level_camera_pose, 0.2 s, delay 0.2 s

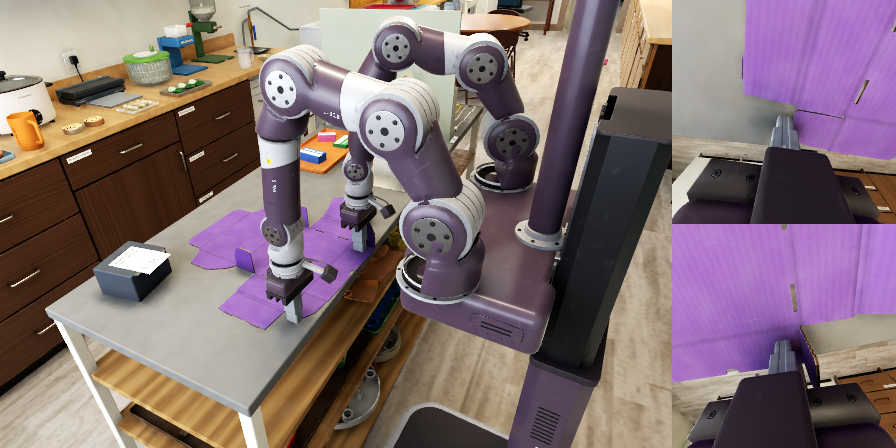R 31 657 933, 0 100 -1, 52 0 85, 0. L -117 661 693, 0 100 0, 52 0 85, 0. Base. Camera 673, -2 53 85, 100 5 0
R508664483500600499552500585000 L471665423500600500552500585000 B500500500

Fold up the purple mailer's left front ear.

R508665483500600500552500585000 L472663425500600500552500585000
